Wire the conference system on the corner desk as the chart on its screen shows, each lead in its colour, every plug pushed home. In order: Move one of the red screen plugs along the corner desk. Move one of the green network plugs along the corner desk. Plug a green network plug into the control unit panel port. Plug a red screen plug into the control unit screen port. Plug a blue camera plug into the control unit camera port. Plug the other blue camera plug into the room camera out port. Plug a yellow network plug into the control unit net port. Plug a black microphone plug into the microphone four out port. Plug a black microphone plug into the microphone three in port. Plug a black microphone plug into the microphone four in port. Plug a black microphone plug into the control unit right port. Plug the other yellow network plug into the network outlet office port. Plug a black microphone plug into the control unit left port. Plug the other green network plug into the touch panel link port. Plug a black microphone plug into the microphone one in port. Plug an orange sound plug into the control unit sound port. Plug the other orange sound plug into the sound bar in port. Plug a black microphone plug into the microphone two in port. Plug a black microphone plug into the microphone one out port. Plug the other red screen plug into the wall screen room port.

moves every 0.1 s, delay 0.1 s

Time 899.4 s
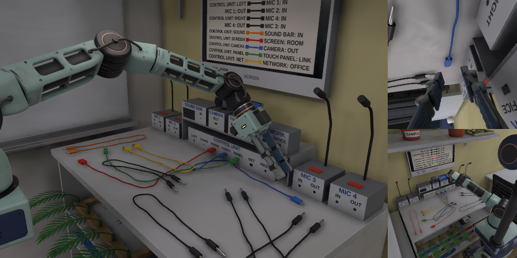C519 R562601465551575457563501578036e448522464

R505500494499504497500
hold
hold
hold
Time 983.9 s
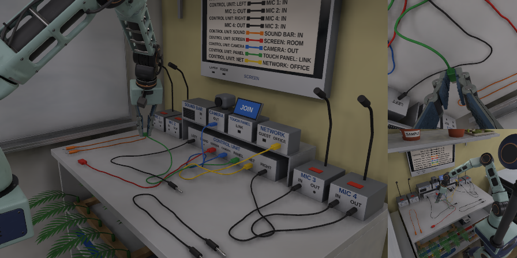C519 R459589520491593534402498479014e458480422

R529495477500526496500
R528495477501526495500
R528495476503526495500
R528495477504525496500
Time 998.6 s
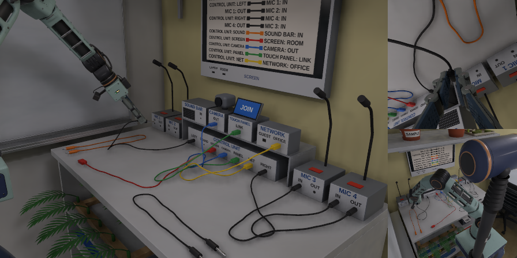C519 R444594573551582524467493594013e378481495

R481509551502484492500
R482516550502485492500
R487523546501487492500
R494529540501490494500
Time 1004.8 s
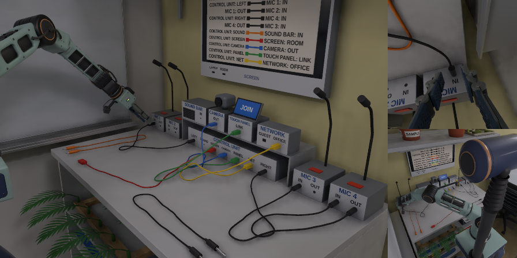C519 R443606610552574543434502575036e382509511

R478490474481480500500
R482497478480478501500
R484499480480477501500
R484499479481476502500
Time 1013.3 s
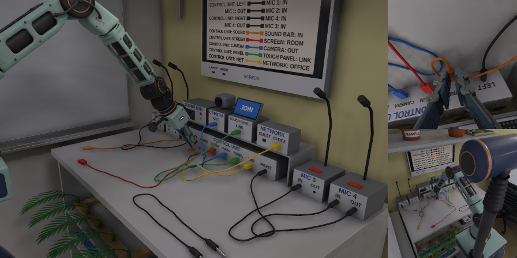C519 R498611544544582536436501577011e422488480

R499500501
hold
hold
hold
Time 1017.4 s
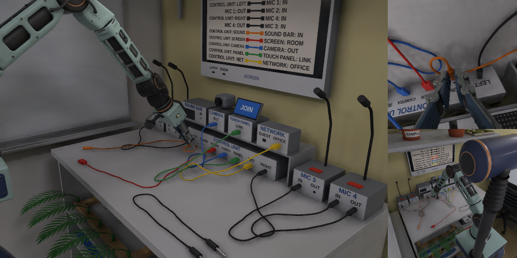C519 R495609543544582536437500577011e419485479

hold
hold
R501500500
R503501500
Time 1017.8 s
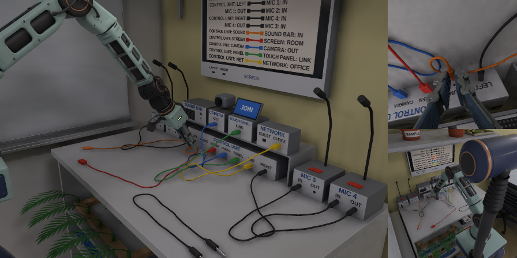C519 R496610544545582536437500577011e421488480

R505502500
R505501501
R505500501
R505500502
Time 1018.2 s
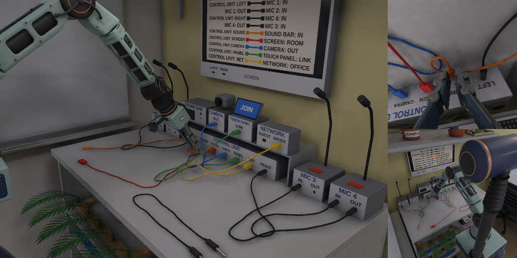C519 R498611544545582536437500577011e422489480

R505501503501500499500
R504501503
R504500504
R505499504
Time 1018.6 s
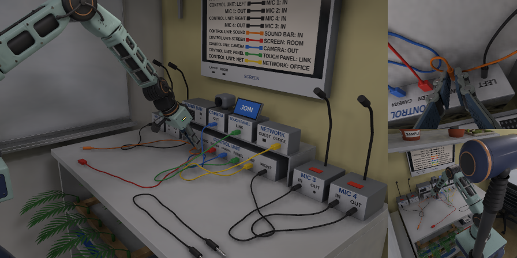C519 R500611546545581537437500577011e423490480

R505499504500500500500
R507499505
R509499506
R508500505
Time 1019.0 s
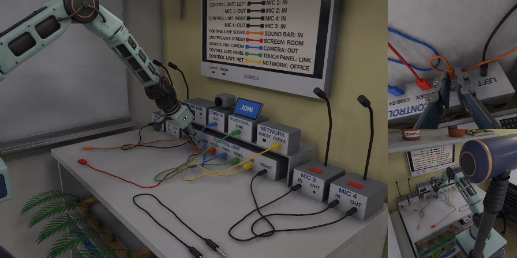C519 R501611547545582536437500577011e425491479

R508500505
R509500506
R510499507
R511498508
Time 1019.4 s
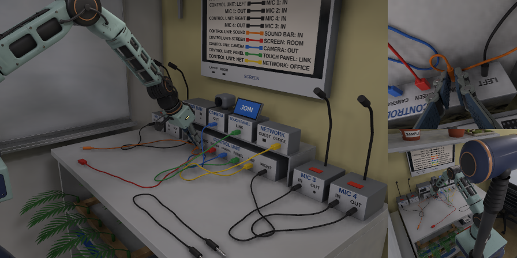C519 R502611547544583536437500577011e427493479

R513498509
R513498509
R499501499500500500500
hold
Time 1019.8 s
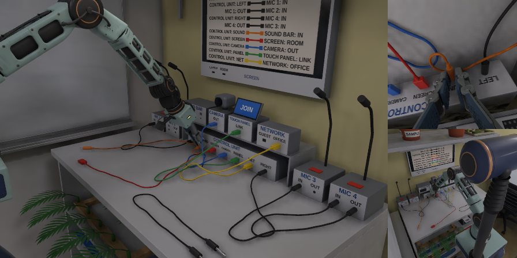C519 R503611548543583535437500577011e428494478

hold
hold
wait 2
R499502499
R501502500
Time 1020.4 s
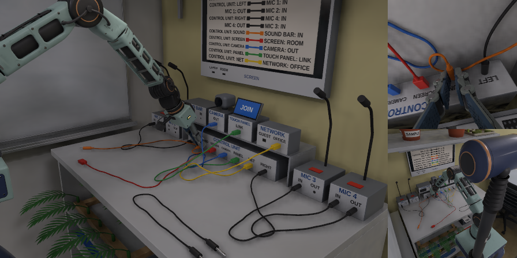C519 R503611548544582536437500577011e427493479

R502502501
R504502503
R505502504
R507502505
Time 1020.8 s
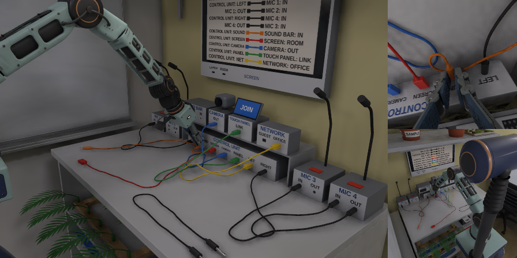C519 R503611548544583535437500578011e428494478

R508502506
R510502507
R511502508
R501502501500500500500
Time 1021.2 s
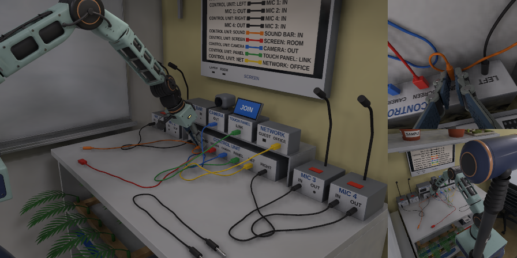C519 R504611549543584534437500577011e429495478

R501501501501500499500
hold
hold
hold
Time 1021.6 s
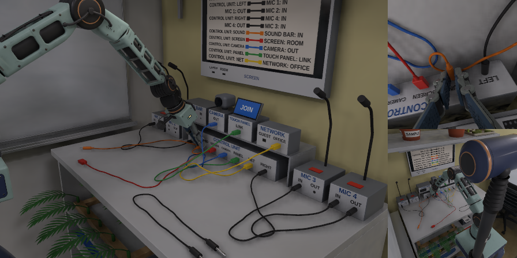C519 R504612549543584534437500578011e429494478

hold
R500500500500500500500
hold
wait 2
R500501500500500500514
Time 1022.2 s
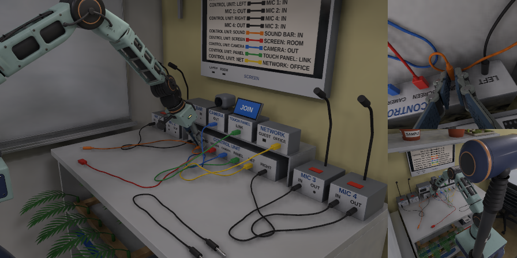C519 R504612549542584534437500578011e429494478

R500501500500500500509
hold
hold
hold
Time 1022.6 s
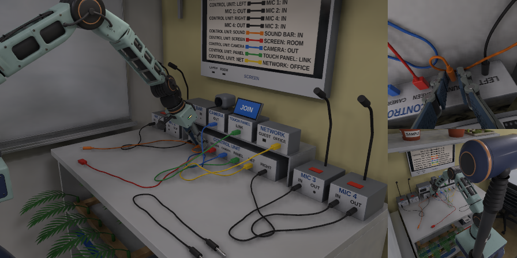C519 R504612549542584534437500578020e429494478

R499501500501500499500
R497502498502500498500
R495503497502500498500
R495503496502500498500
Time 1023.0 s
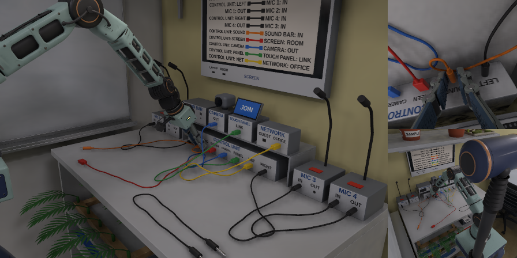C519 R503612548544582536437500578020e427494479

R496502497
R499501498500500499500
R500500500
hold
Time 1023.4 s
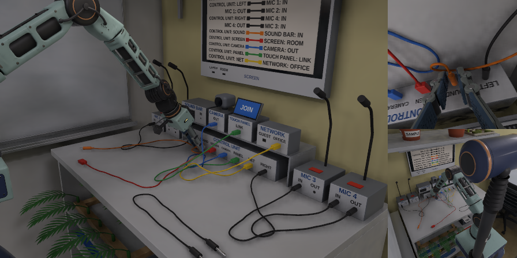C519 R502613547545581537437500577020e425493481

R500500500500500500480
hold
hold
hold
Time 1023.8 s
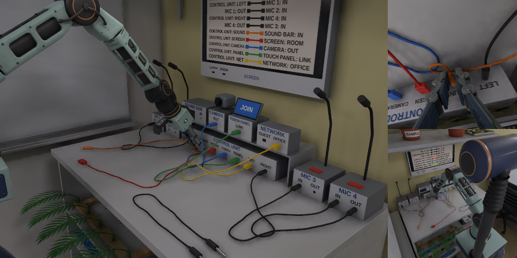C519 R501613547545581537437500577012e424493481

hold
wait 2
R502500501
R503500502
R504500503
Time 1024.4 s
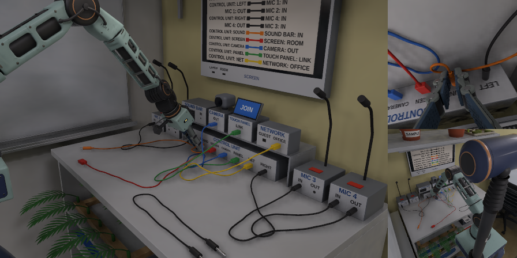C519 R501613547545581537437500577011e425493481

R505500504
R507500505
R508500506
R508500506
